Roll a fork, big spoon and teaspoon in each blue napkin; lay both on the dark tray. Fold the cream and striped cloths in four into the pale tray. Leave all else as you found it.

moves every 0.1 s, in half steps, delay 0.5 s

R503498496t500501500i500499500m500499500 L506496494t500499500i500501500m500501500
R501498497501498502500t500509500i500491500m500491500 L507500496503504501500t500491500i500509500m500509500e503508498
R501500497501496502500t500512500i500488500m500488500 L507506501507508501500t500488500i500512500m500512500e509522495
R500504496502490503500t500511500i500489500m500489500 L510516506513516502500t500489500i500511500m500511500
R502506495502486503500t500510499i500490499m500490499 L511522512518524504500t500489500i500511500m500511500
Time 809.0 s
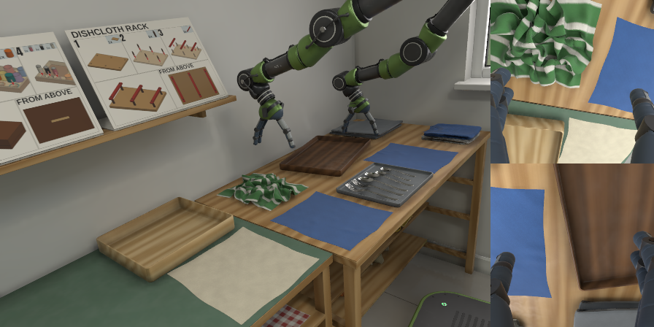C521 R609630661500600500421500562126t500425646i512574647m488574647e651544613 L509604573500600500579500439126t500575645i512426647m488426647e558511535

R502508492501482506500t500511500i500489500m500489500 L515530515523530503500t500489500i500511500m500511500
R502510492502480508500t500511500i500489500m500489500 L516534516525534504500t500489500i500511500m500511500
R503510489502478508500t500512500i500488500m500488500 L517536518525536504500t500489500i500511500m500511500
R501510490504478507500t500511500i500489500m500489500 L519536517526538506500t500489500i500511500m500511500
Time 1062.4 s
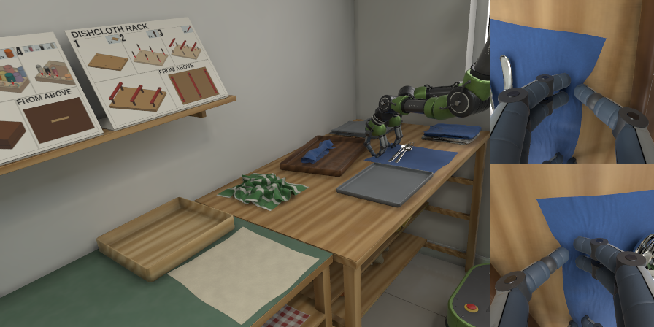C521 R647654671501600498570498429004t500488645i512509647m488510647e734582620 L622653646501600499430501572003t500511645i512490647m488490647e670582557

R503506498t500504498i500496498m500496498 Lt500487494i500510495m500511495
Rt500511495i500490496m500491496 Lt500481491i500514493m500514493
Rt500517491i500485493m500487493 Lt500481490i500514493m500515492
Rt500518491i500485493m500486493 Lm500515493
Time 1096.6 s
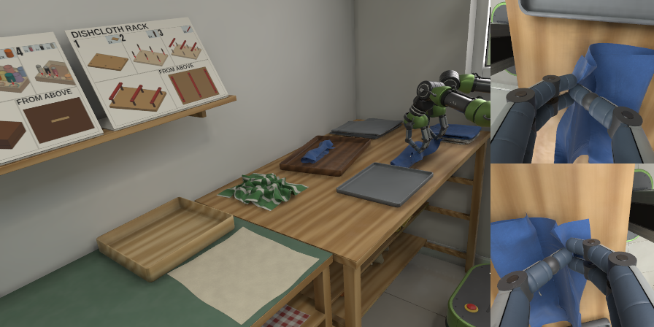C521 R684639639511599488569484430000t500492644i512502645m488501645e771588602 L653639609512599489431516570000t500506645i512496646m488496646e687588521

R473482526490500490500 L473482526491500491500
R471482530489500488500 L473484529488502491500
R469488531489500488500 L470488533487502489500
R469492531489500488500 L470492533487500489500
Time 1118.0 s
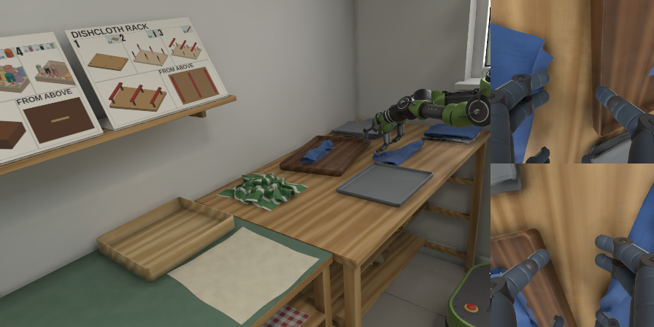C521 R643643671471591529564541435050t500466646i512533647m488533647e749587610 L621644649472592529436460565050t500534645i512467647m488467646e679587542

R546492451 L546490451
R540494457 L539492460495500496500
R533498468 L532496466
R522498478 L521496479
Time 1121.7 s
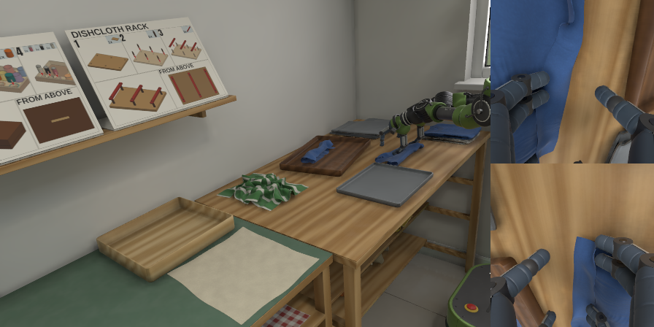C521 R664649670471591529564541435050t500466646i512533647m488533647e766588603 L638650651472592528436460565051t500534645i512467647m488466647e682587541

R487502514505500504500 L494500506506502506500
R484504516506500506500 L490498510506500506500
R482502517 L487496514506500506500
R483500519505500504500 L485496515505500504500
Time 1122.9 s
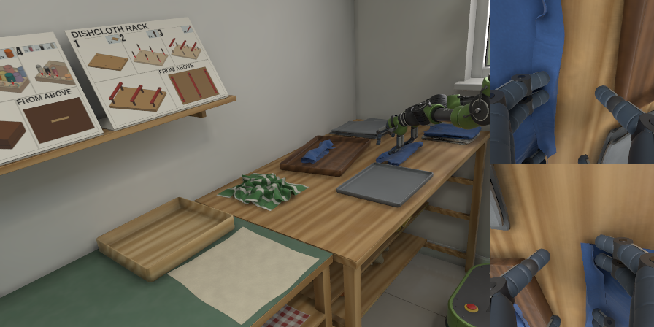C521 R658650676468589533562546436050t500466646i512533647m488533647e761588606 L635650655468589533438454564051t500534645i512467647m488466647e681586543

hold
hold
hold
hold
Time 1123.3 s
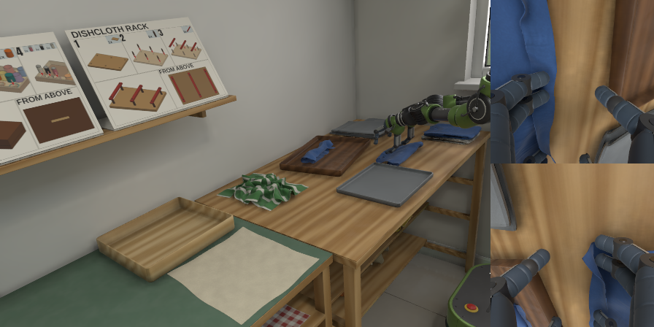C521 R656650679467588533562547437050t500466646i512533647m488533647e758588607 L633649657467588533438453563050t500534645i512467647m488467647e680586546

R497498499 L497500499
R496494500 L494500501
R489492501 L490502503
R488490502499500503500 L488500507
R484490504 L484500509503498501500
R482492505501500502500 L481500511
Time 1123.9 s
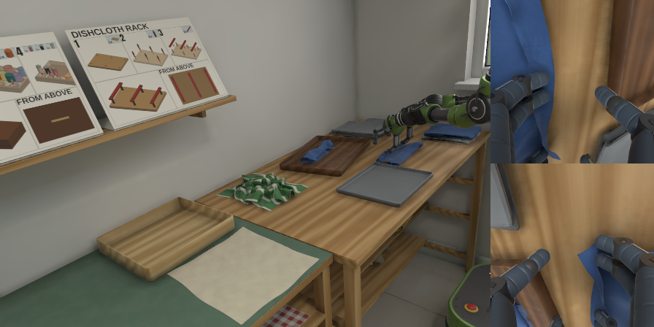C521 R655649679467588533562547437050t500466646i512533647m488533647e758588608 L633649658467588534438453563050t500534645i512467647m488467647e680586546

R482492508503500501500 L480500509
R480494509503500501500 L478498510501500502500
R480496509502500503500 L478498510
R480498509502500503500 L480498509504500503500
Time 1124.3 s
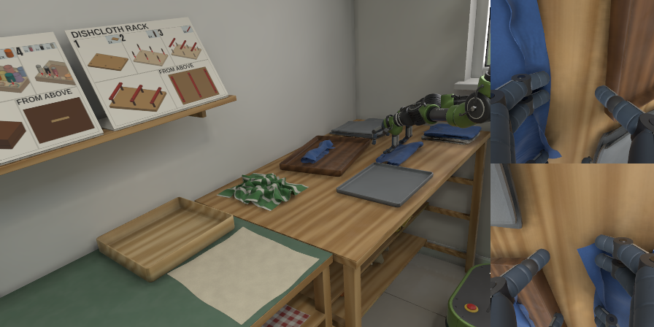C521 R654648679467588533562547437050t500466646i512533647m488533647e757588608 L631650658467588534438453563050t500534645i512467647m488467647e680586547

R480500509 L482498508504500503500
R483502510503500501500 L483498507
R486502508503500501500 L487498505
R490502506 L491498505501500502500
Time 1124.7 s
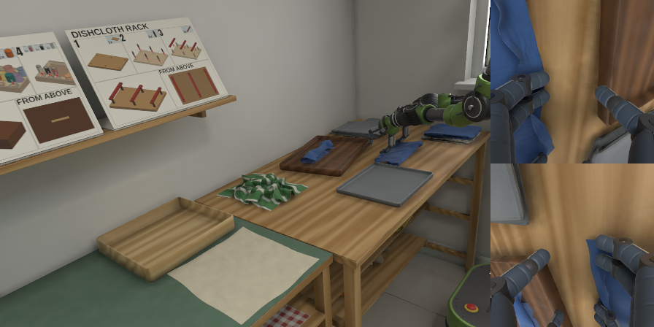C521 R651647681466588534561548437050t500466646i512533647m488533647e754587609 L628650660466588534438452562050t500534645i512467647m488467647e679585550

R493500504501500502500 L495498503
hold
hold
hold
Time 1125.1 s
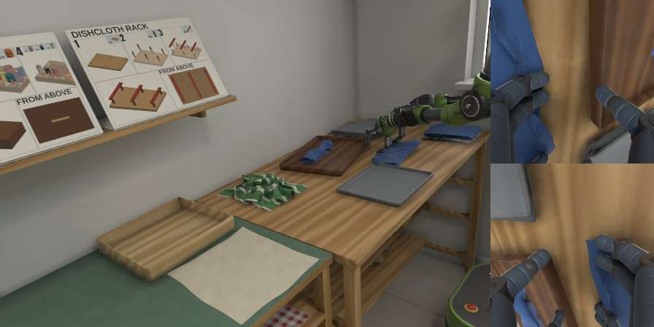C521 R647648683465587535561549438050t500466646i512533647m488533647e751587611 L624650662466587535439451562050t500534645i512467647m488467647e678584552

hold
hold
hold
hold
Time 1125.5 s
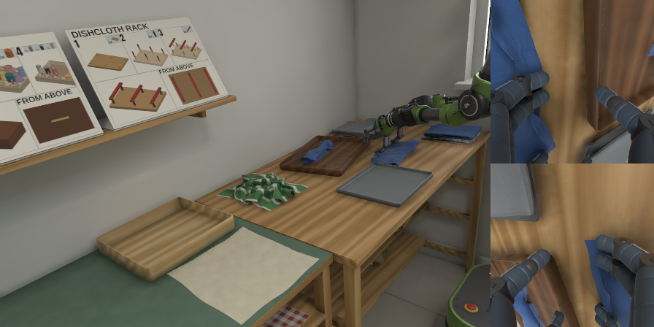C521 R646648683465587535560550438050t500466646i512533647m488533647e750587612 L623650663465587536439450562050t500534645i512467647m488467647e677584553

hold
hold
hold
R503488496499500498500t500496500i500504500m500504500 L502486495499500498500t500504500i500496500m500495500
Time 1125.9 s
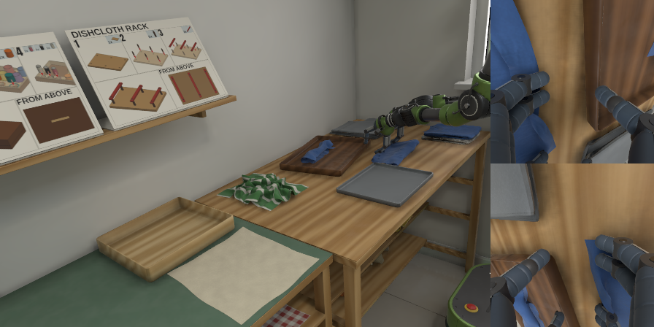C521 R646648683465587535560550438050t500466646i512533647m488533647e750587612 L623650663465587536439450562050t500534645i512467647m488467647e677584553

R503478494497500495500t500487500i500512500m500512500 L502474492496500497500t500512500i500487500m500487500
R505466488493500492500i500512500m500512500 L505460484494500494500t500512500
R507458480490500490500m500509500 L507454476491500491500
R510458469485500485500 L510454465485500485500
R512462456480500481500 L515458453480502481500
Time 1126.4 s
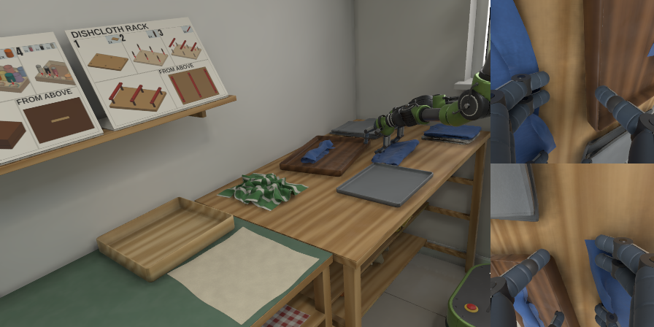C521 R646648683465587535560550438050t500466646i512533647m488533647e750587612 L623650662465587536439450562050t500534645i512467647m488467647e677584553

R517470445476500477500 L519462444476502477500
R519476436475500475500 L524470436475502475500
R524482432475498475500 L526480433475502475500
R526490433476498477500 L529488433476502477500
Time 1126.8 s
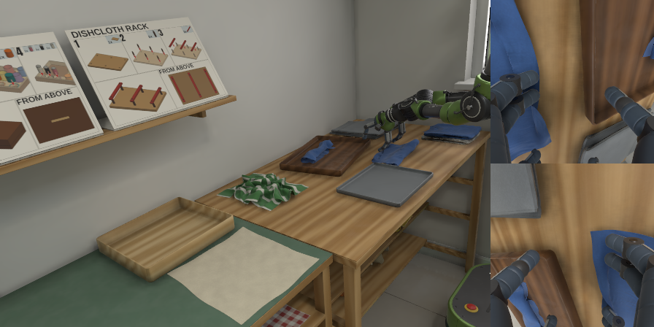C521 R647643682468589532562545436074t500454646i512545647m488545647e750587611 L624644660468589533437454563074t500546645i512455647m488455647e678585550

R529496433478500478500 L529496433477500479500
R531502437480500481500 L530502435479500479500
R530508440481500483500 L530506440480500481500
R531512444482500485500 L531510444482500485500
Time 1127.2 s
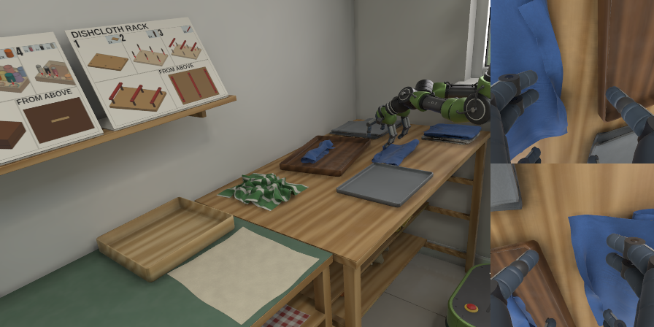C521 R650639673480596521567529431075t500453646i512545647m488545647e750587611 L627639651480596521433471568075t500547645i512454647m488455647e678586546

R526512451485500485500 L527512453486500487500
R522512462489500488500 L522512462490500490500
R514508476 L514508476492500493500
L507504487495500496500
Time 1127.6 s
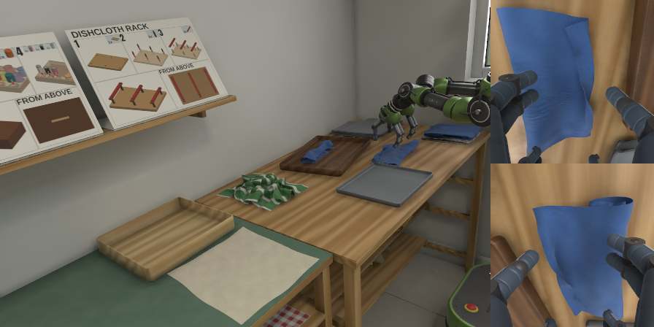C521 R655638663491599509570513429075t500453646i512545647m488545647e751587610 L632638640491599509431487571075t500547645i512454647m488455647e679587542

L503502496
L502500499
hold
hold
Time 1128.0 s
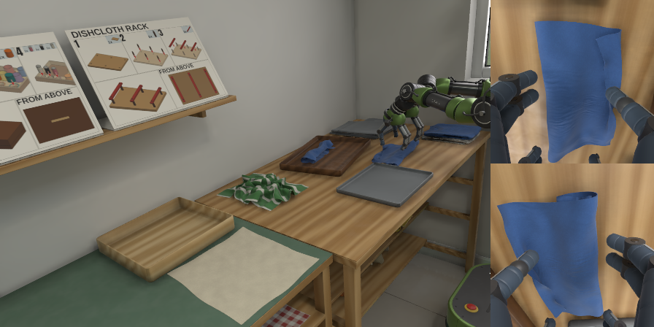C521 R659640655499600502570502429075t500453646i512545647m488545647e752587609 L636640633499600502430498572075t500547645i512454647m488455647e680587539

R501504497 L504504495
R503510496 L506512494
R503520496 L509520491
R504528495497500499500 L510528490
R503534496 L510534490500498500500
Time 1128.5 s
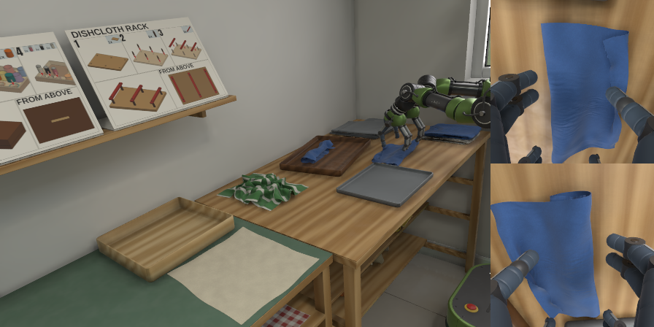C521 R659641654500600501570501429075t500453646i512545647m488545647e752587609 L637641632500600500430500572075t500547645i512454647m488455647e680587538

R503538496 L510538492
R501538497 L508538493
R502538499 L505536497
R502532499 L503532496
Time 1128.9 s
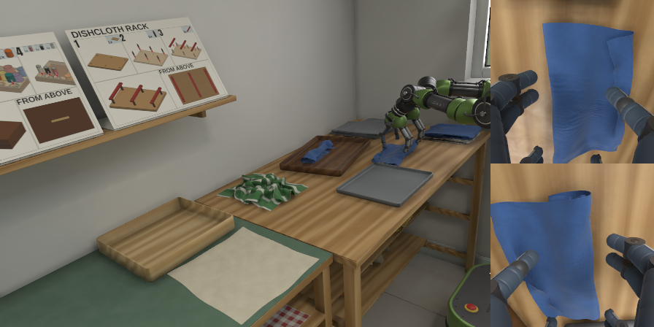C521 R660643654500600501570501429075t500453646i512545647m488545647e752587609 L638643631500600500430500572075t500547645i512454647m488455647e681587538

R502524499 L502526499
R502514499
hold
hold
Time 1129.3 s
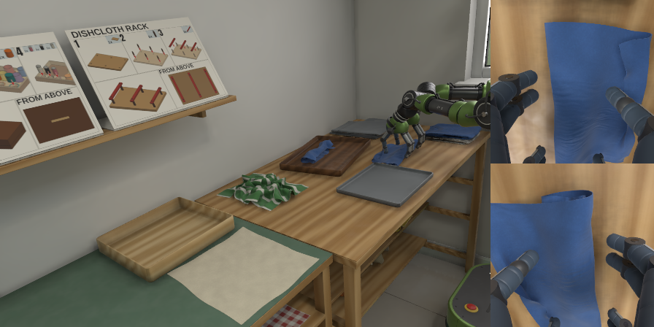C521 R660649653500600499570499429075t500453646i512545647m488545647e752587609 L639649630500600500430500571075t500547645i512454647m488455647e681587537

hold
Rt500504500i500496500m500496500 Lt500496500i500504500m500504500
Rt500505500i500495500m500495500 Lt500495500i500505500m500505500
Rt500505500 Lt500495500i500505500
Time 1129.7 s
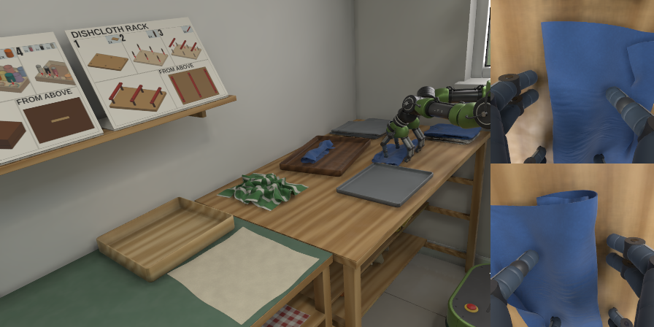C521 R660653654500600499570499429075t500453646i512545647m488545647e752587609 L639653630500600500430500571075t500547645i512454647m488455647e681587537

Rt500505500i500495500m500495500 Lt500495500i500505500m500505500
Rt500505500i500495500m500495500 Lt500495500i500505500m500505500
Rt500505500i500495500m500495500 Lt500495500i500505500m500505500
Rt500505500i500495500m500495500 Lt500495500i500505500m500505500
Rt500505500i500495500m500495500 Lt500495500i500505500m500505500
Rt500505500i500495500m500495500 Lt500495500i500505500m500505500
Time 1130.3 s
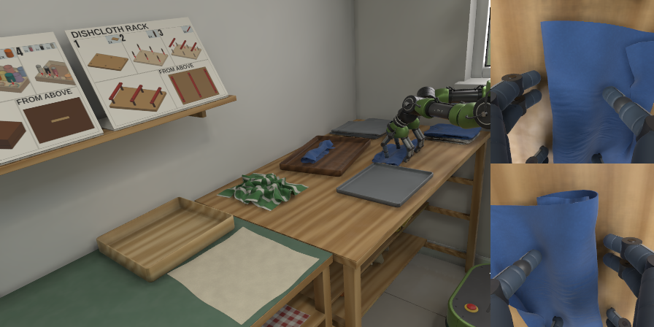C521 R660653654500600499570499429067t500457646i512542647m488542647e752587609 L639653630500600500430500571067t500543645i512458647m488459647e681587537

Rt500505500i500495500m500495500 Lt500495500i500505500m500505500
Rt500505500i500495500m500494500 Lt500495500i500505500m500506500
Rt500505500i500494500m500494500 Lt500495500i500505500m500506500
Rt500505500i500494500m500494500 Lt500495500i500505500m500506500
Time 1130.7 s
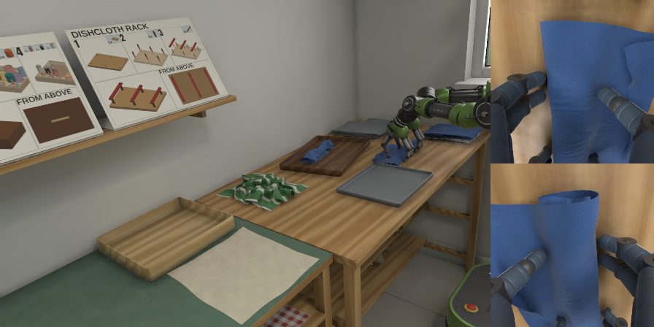C521 R660653654500600499570499429056t500463646i512536647m488536647e752587609 L639653630500600500430500571056t500537645i512464647m488464647e681587537

Rt500506500i500494500m500494500 Lt500495500i500505500m500506500
Rt500506500i500494500m500494500 Lt500495500i500505500m500506500
Rt500506500i500494500m500494500 Lt500495500i500505500m500506500
Rt500506499i500494499m500493499 Lt500495500i500505500m500506500
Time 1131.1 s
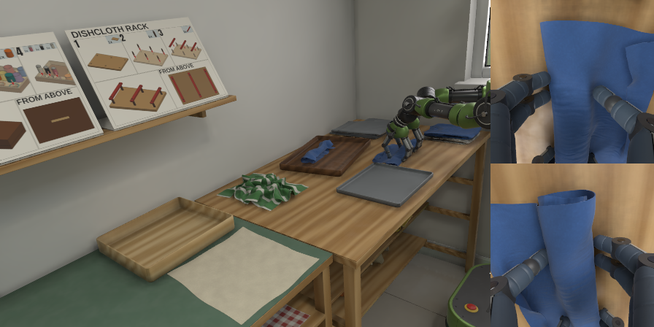C521 R660653654500600499570499429045t500469646i512531647m488531647e752587609 L639653630500600500430500571045t500531645i512469647m488470647e681587537

R501500497t500506499i500494499m500493499 Lt500495500i500505500m500506500
Rt500506499i500494499m500493499 Lt500495500i500505500m500506500
Rt500505500i500495500m500494500 Lt500495500i500505500m500506500
Rt500502500i500495500m500494500 Lt500495500i500505500m500507499
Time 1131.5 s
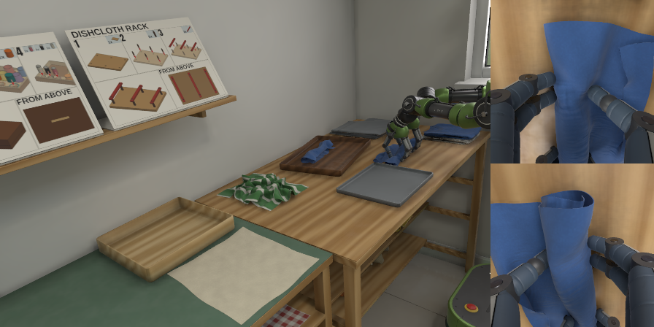C521 R660653654500600499570499429034t500474646i512524647m488526647e752587609 L639653630500600500430500571033t500525645i512475647m488476647e681587537

Rt500500499i500494500m500494500 Lt500494500i500506500m500507499
Rt500500499i500493499m500492499 Lt500494500i500506500m500508499
Ri500492499m500492499 Lt500498499i500506500m500503499
Rt500501500i500492499m500492499 Li500506500
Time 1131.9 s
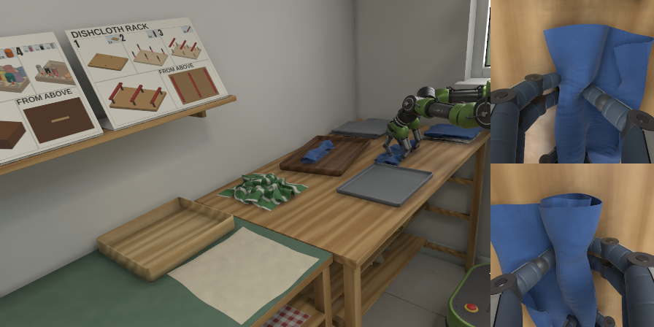C521 R660653653500600499570499429024t500479646i512520647m488520647e752587609 L639653630500600500430500571022t500520646i512480647m488482647e681587537

Rt500501500i500492499m500497499 Li500507500
Ri500492499 Li500507499
Rt500504499i500495498m500494498 Li500503498
Rt500510497i500491496m500491497 Lt500493498i500506497m500505498
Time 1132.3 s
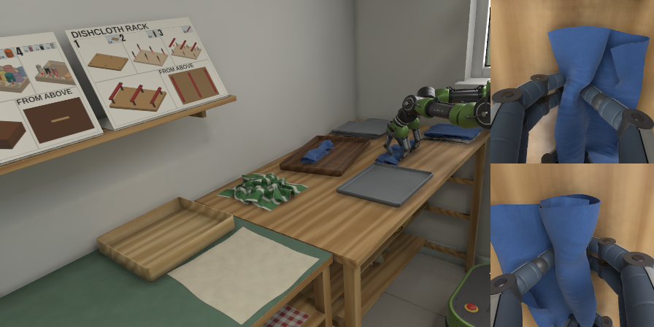C521 R660653653500600499570499429023t500477646i512517648m488517648e752587609 L639653630500600500430500571015t500517647i512485647m488485648e681587537

Rt500514495i500488494m500487495 Lt500492497i500507497m500506498
Rt500515495i500487495m500487495
Ri500488495
Li500506498
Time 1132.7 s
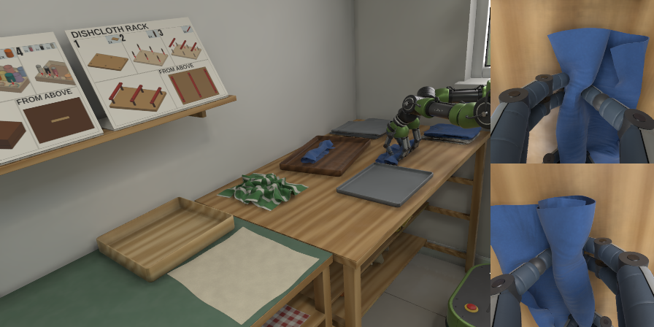C521 R660653653500600499570499429023t500475646i512514648m488515648e752587609 L639653630500600500430500571014t500518646i512489648m488487647e681587537

hold
hold
hold
hold
